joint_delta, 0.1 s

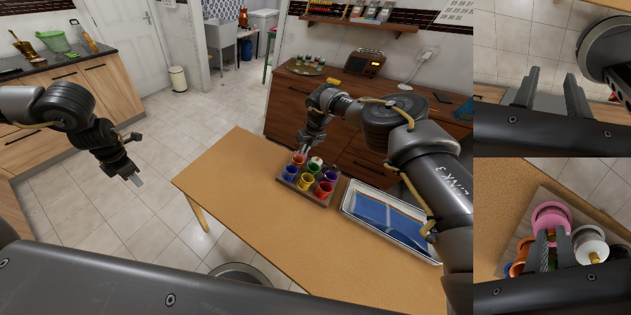R joints 92 6 -125 40 -68 28 -68, 683 -224 81, 0 0 -100, 29 -96 0, 13. L joints 119 66 -122 134 -78 5 126, 367 403 167, 0 -1 -100, -49 -87 1, 34. Torso joints 740. Base. Camera 127 12 632, 64 10 -76, 15 -99 0

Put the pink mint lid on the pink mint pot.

R498498498496501502499521
